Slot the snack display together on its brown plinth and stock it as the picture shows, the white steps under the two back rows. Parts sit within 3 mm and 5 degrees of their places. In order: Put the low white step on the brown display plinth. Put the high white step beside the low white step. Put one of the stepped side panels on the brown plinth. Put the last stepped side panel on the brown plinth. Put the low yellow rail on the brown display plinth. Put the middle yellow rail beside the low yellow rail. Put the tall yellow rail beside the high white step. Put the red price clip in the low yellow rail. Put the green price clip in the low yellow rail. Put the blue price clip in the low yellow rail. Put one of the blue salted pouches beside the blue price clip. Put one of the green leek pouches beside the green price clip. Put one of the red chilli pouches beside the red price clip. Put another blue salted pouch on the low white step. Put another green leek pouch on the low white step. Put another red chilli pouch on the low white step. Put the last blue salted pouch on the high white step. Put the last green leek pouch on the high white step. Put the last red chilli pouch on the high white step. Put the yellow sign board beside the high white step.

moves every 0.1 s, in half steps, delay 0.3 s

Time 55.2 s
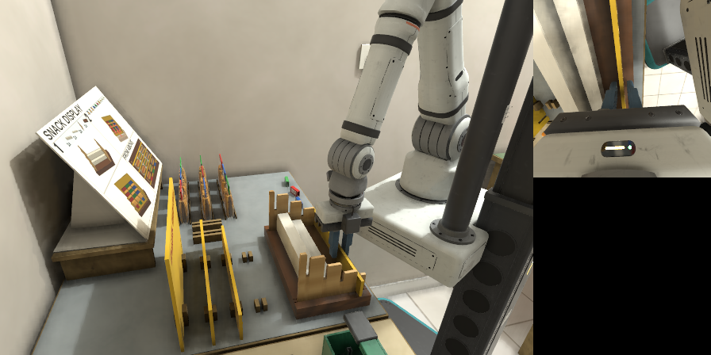C527 R542619397501600500598499522016e574477421

hold
R500484500
R496466500
R482450495
R464448489500500500505
R435458480
R414474472500500500504
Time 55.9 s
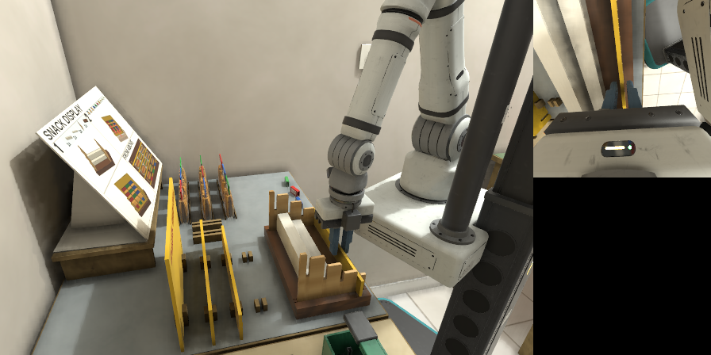C527 R542616397501600500597499522016e576475423

R401488469
R400496468
R401500469
R400502470501500502504
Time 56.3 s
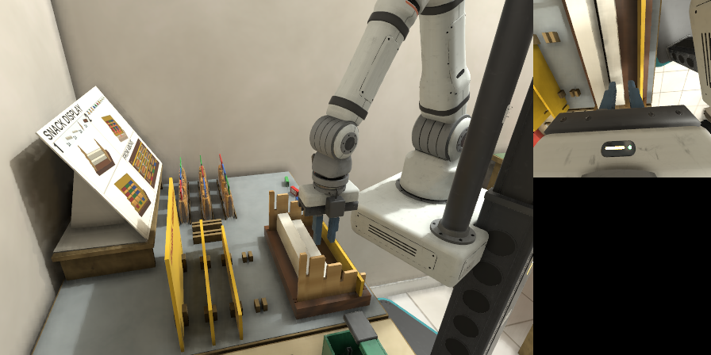C527 R527607392501600500597499522020e573476423

R399502468
R401502469500498500505
R408502470
R416504473
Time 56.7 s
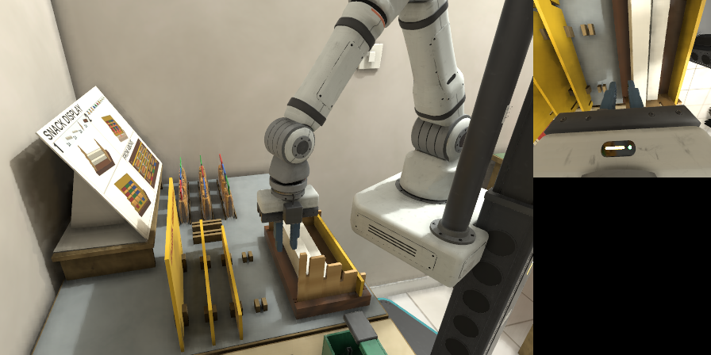C527 R506607386501600500597499522020e561484419

R437502479
R456500487
R479498492
hold
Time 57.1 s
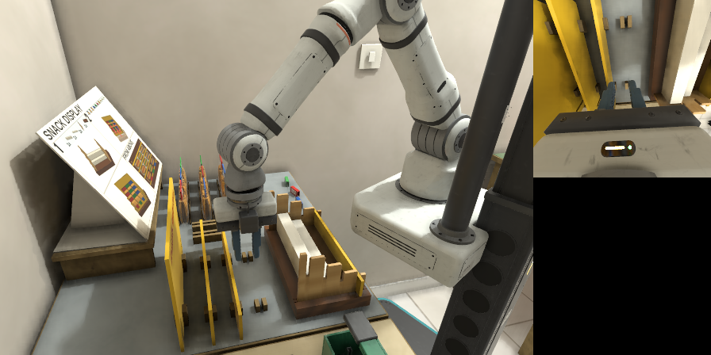C527 R490608380502600500597498523025e552491415

R500500500
hold
R500500500
hold
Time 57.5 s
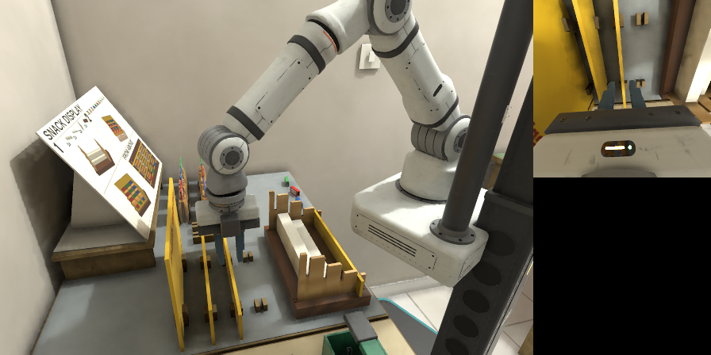C527 R484608378501600500597499523025e549495414

R502510499
R502526499
R501542497
R499548498
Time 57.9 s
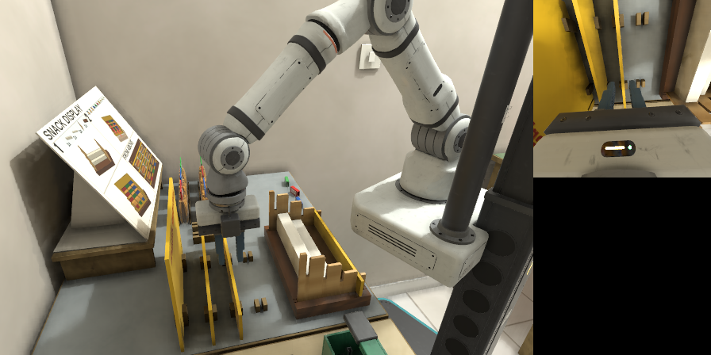C527 R484608378501600500597499523025e549495414

R500546500
R500538500
R500524500
R500510500
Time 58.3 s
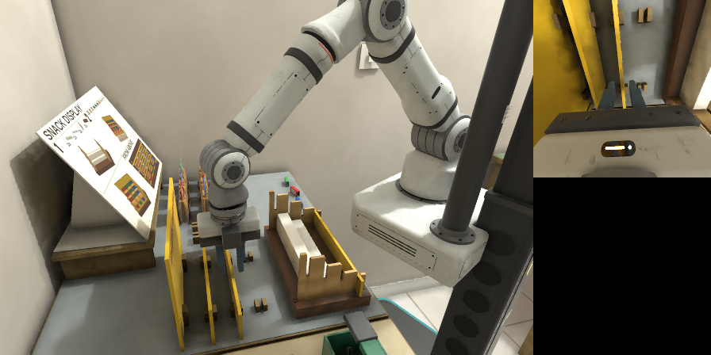C527 R484616378501600500597499523025e545499412

hold
hold
R500500500500500500475
hold
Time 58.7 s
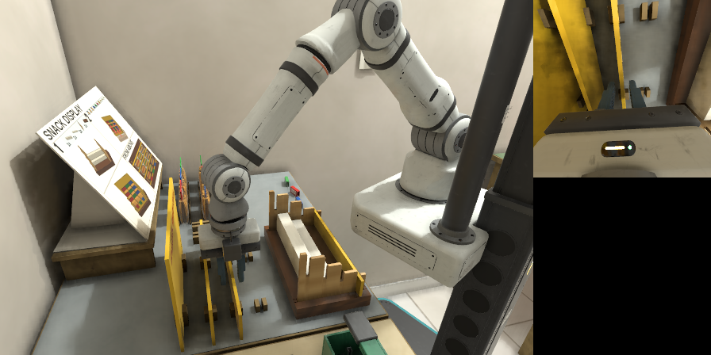C527 R484621378501600500597499523025e544501411

hold
hold
hold
hold
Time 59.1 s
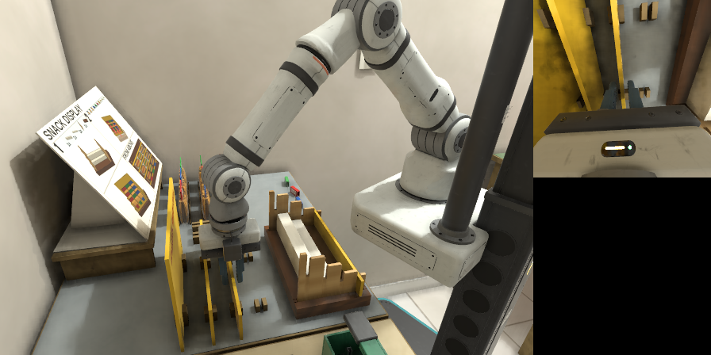C527 R484621378501600500597499523010e544501411

hold
hold
R500480500
R500458500
R503432501
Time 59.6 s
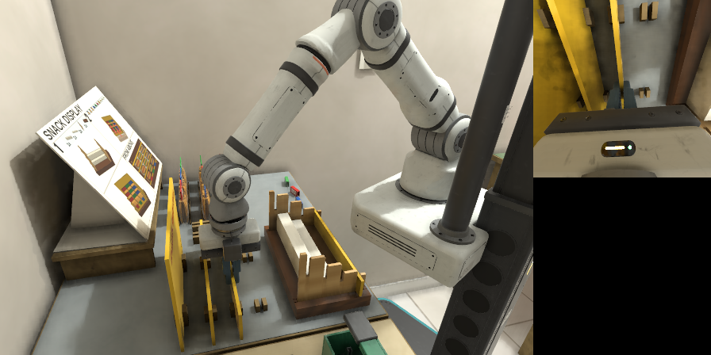C527 R484621378501600500597499523005e544501411

R508414503
R521402508
R535400512
R552406517
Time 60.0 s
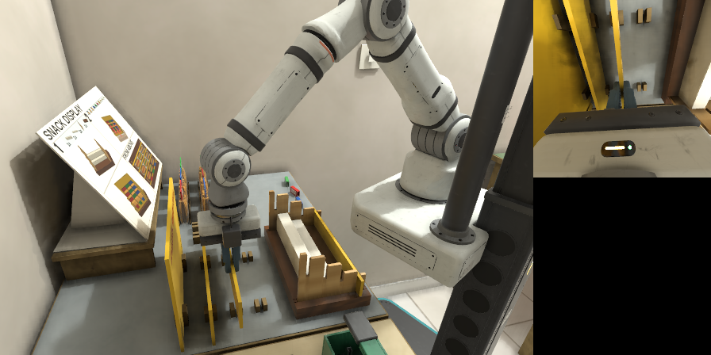C527 R484609378501600500597499523005e549494414

R566416522
R580430529
R590444530
R597458532
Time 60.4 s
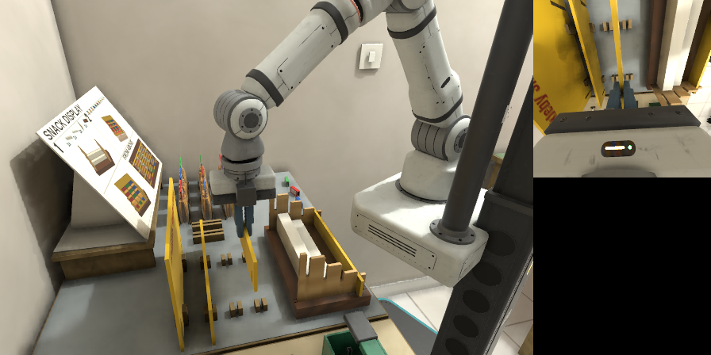C527 R494589382501600500597499523005e563482421

R600468534500502500500
R603486535
R600504534
R584534527
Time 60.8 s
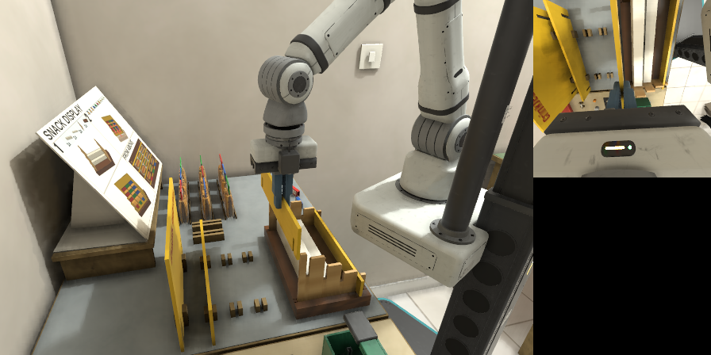C527 R514580388500600500597500523005e581472430

R560556520
R534560511
R513546505
R503524501
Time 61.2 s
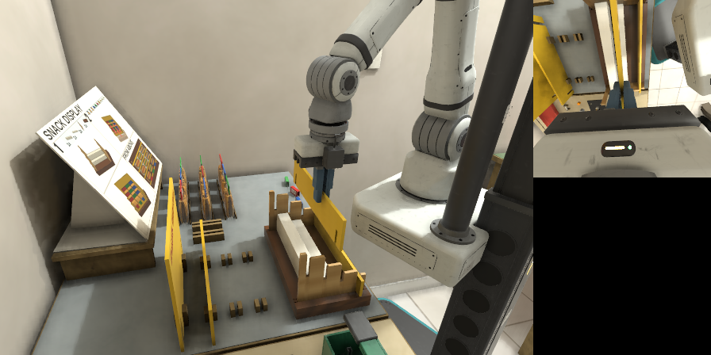C527 R530584394500600500597500522005e590468435

hold
hold
hold
R502504499
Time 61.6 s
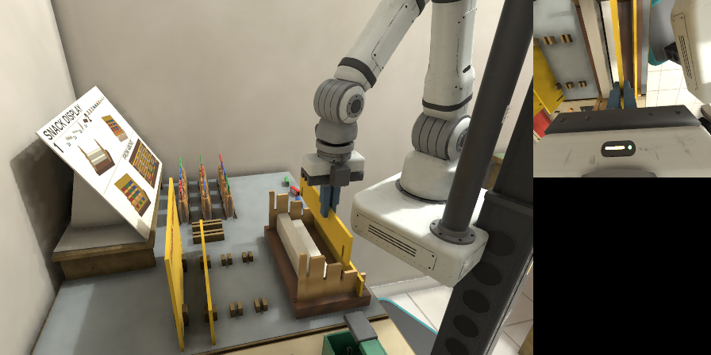C527 R533592395501600500597499522005e588469433

R502512499
R501518497
R499520498
R500524500
R500528500
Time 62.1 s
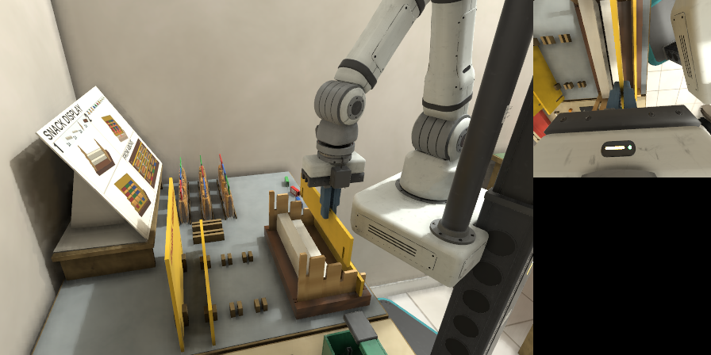C527 R533593394501600500597500522005e587470432

R498532501
R500532500
R501528502
R501526502
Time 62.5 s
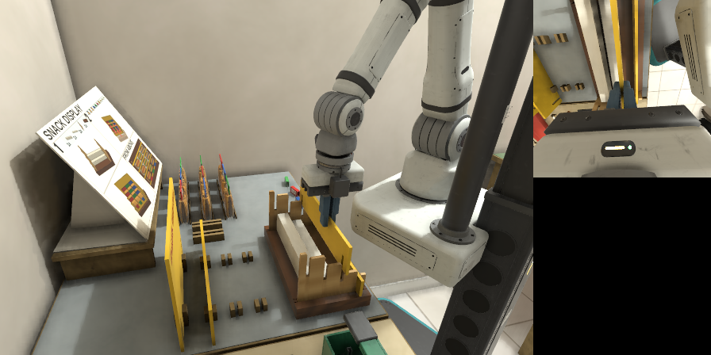C527 R533599394501600500597499522005e583471429

R500524500
R499522498
R500526500
R500528500
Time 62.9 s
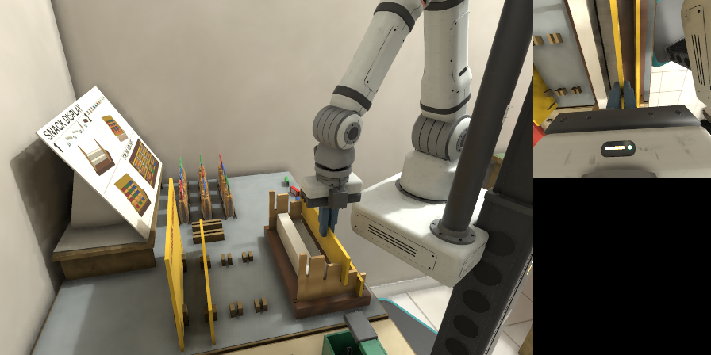C527 R533605394500600500597500522005e579473427

R500528500
R500524500
R501516502
hold
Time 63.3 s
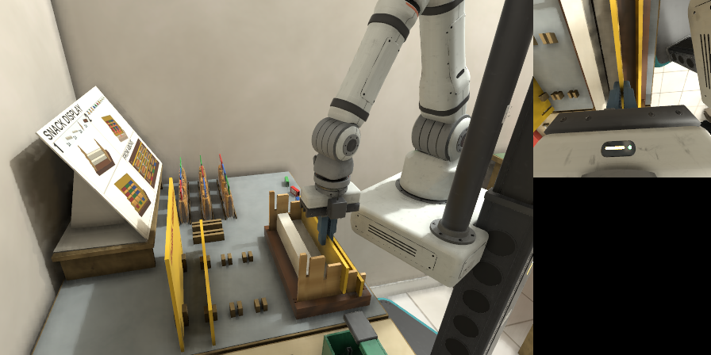C527 R533610394501600500598499522005e575475424

hold
R500500500
hold
hold
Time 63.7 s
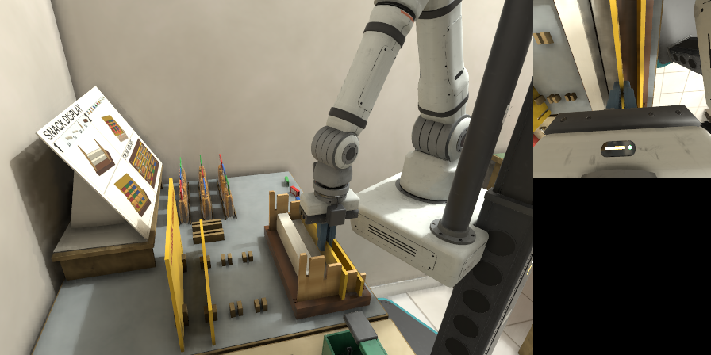C527 R533613394500600500597500522005e574476423

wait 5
R500500500500500500514
R500500500500500500511
hold
hold
hold
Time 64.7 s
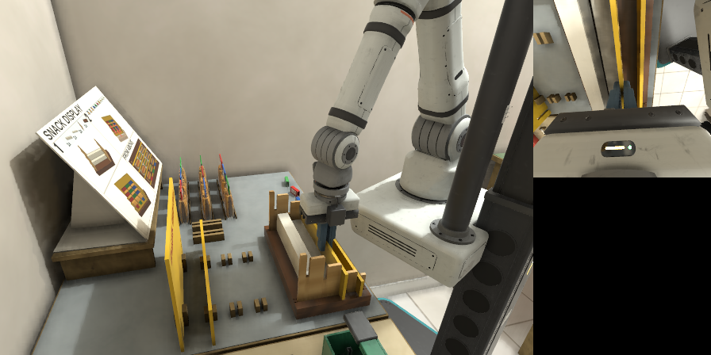C527 R533613394501600500597499522007e574476423

hold
R500482500
R496466500
R477456493
R454458487500500500505
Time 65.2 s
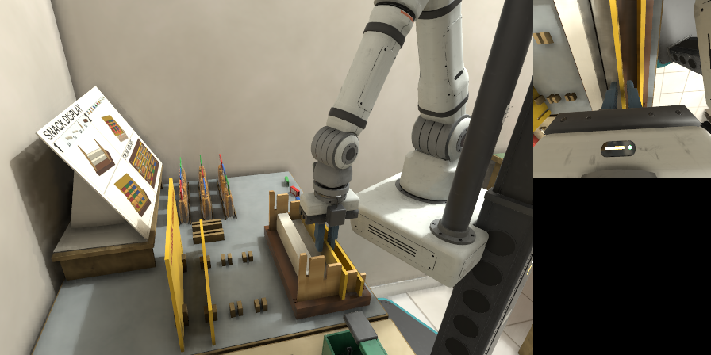C527 R533613394501600500597499522016e575476423

R425466478
R408478473501500502504
R399484468
R398488467
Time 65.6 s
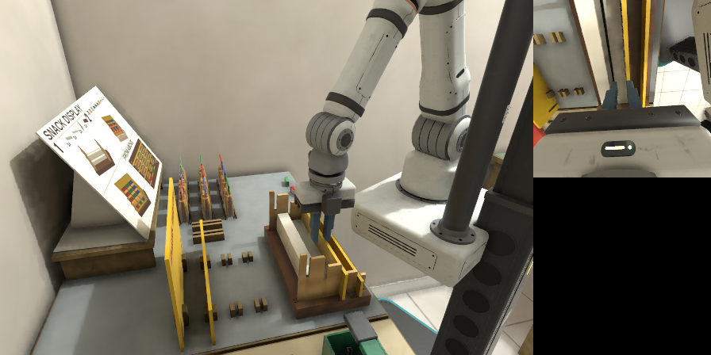C527 R527604392500600500597500522016e575475425

R399490468499498503500
R397492469499498503505
R397492469499500503500
R399494468499500503500
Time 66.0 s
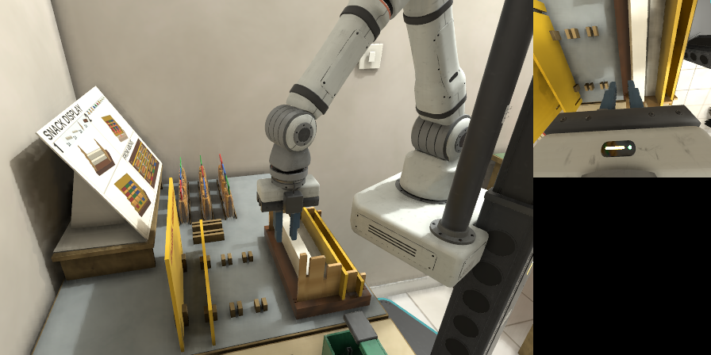C527 R506601386500600500597500522020e564481421

R405498472499500503500
R415504474499500503500
R437510479
R461512488
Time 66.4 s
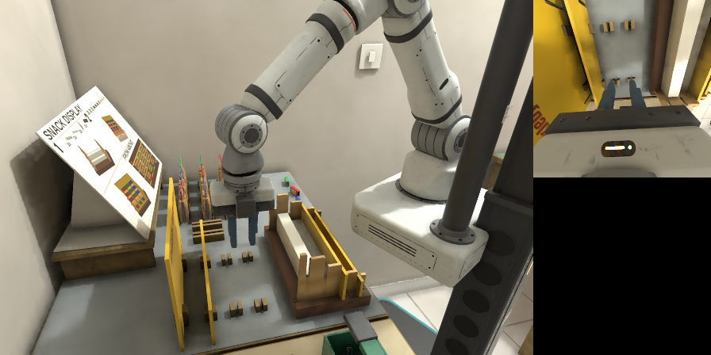C527 R487600380499600500597501523025e555489417

R482508495
hold
hold
R500500500
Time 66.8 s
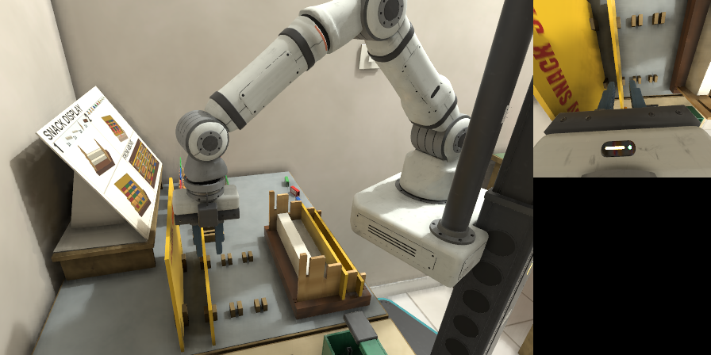C527 R473601376498600499597502523025e546498414

R500502500
R498518501
R498536501
R498548501
R499546498
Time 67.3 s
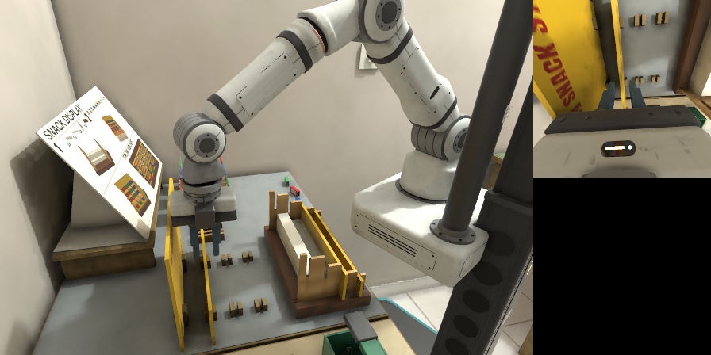C527 R473602376498600499597502523025e545498414

R500540500
R500532500
R498518501
R500506500
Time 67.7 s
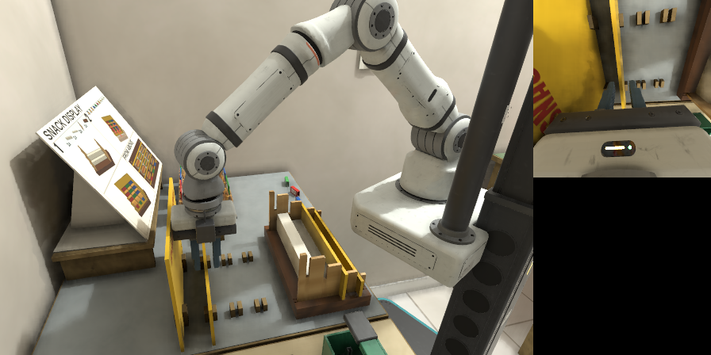C527 R472610376498600499597502523025e543502412

R500500500
R500500500500500500475
hold
hold
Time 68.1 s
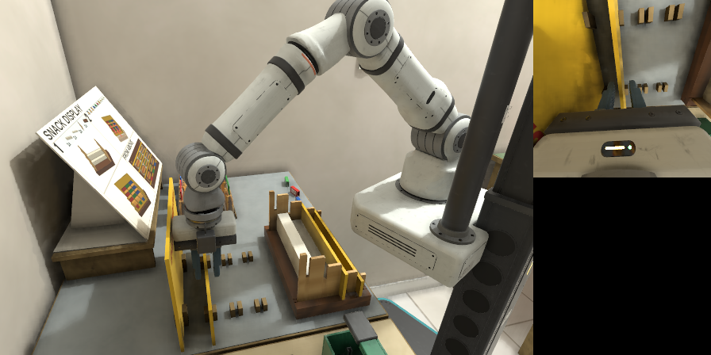C527 R472615376498600499597502523025e541504412

hold
hold
hold
hold
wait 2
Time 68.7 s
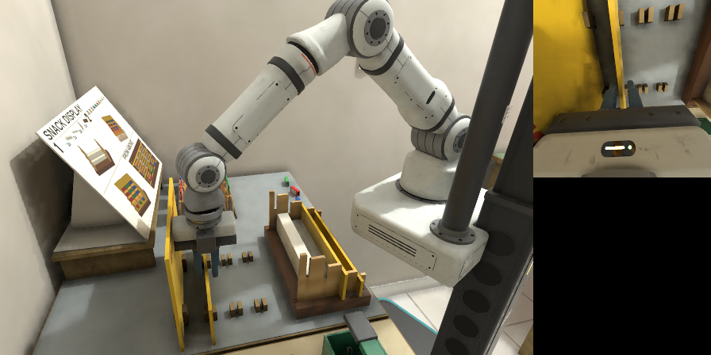C527 R472615376498600499597502523009e541504412

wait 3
R502482499
R503462501
R507432501
R513422505
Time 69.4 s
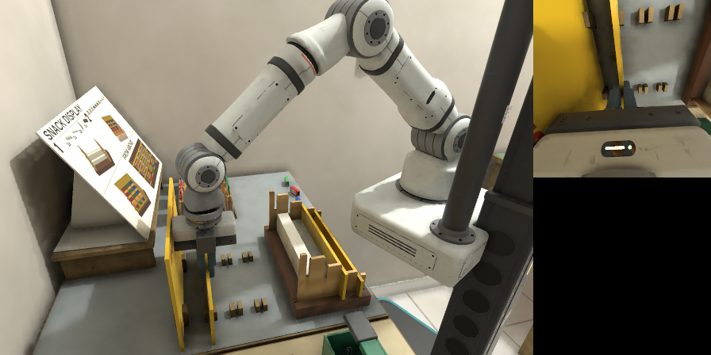C527 R472615376498600499597502523005e541504412

R526414508
R542410513
R560416520
R571426524
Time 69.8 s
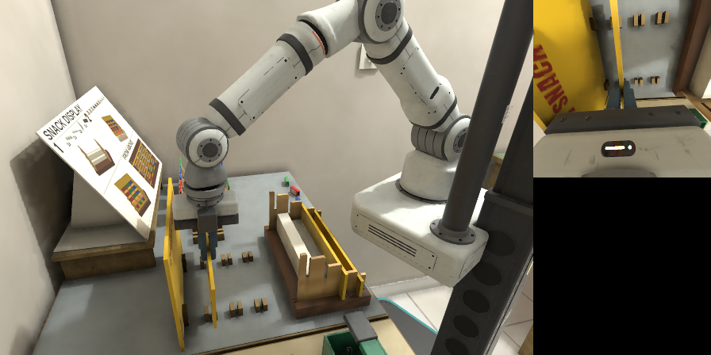C527 R475599376498600499597502523005e548495415

R581438526501500497500
R586444528
R592452530501500497500
R594456531501500497500
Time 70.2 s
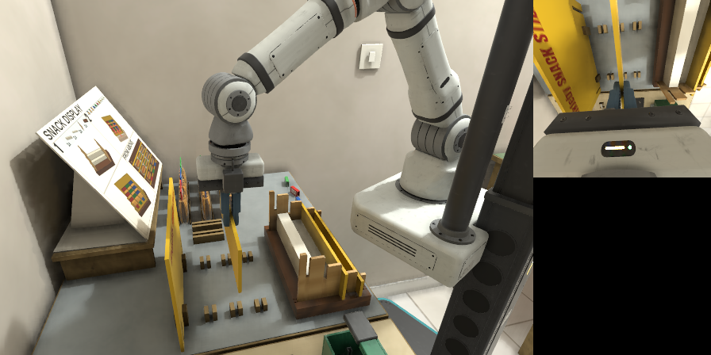C527 R489584381498600499597502523005e562482421

R597464532502500495500
R596474530
R589496529
R576514526
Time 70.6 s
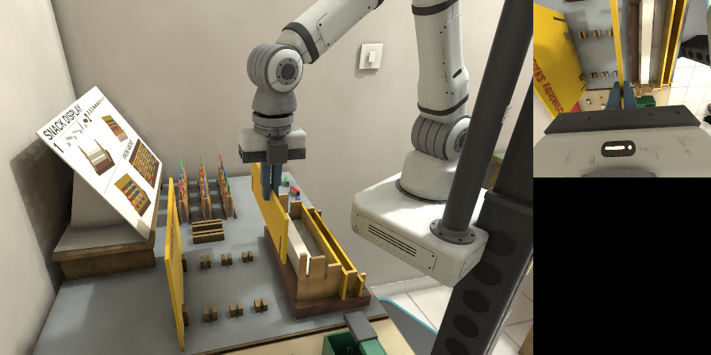C527 R508575387499600500597501523005e579472430

R550528516
R523532507
R505522502
hold
